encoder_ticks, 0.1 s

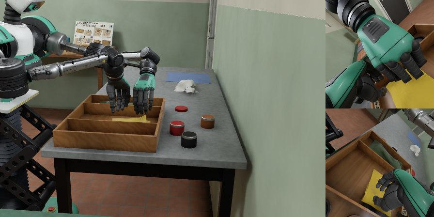R joints 87 52 -76 101 103 -75 -44, 481 -134 932, 1 -14 -99, 0 99 -14, 20, tips 15 29 124, 21 65 125, 4 64 125, -13 65 122, -27 67 109. L joints 82 -2 -60 46 94 -72 -60, 580 -137 933, 3 -16 -99, 12 98 -15, 20, tips 15 -30 125, 21 -64 125, 4 -65 126, -12 -65 122, -27 -67 109. Torso joints 226. Base. Camera 732 -1287 1325, -6 95 -32, 100 7 3
3032,2635,1189,3195,3216,1199,1550,20,15,29,124,21,65,125,4,64,125,-13,65,122,-27,67,109,2982,2029,1367,2570,3117,1234,1362,20,15,-30,125,21,-64,125,4,-65,126,-12,-65,122,-27,-67,109,226,0,0,2048

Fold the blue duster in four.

3029,2657,1197,3211,3213,1218,1587,33,15,20,124,21,73,125,4,73,125,-13,74,122,-27,76,109,2980,2064,1360,2629,3097,1246,1437,31,15,-22,125,21,-72,125,4,-72,126,-12,-73,122,-27,-75,109,226,0,0,2048
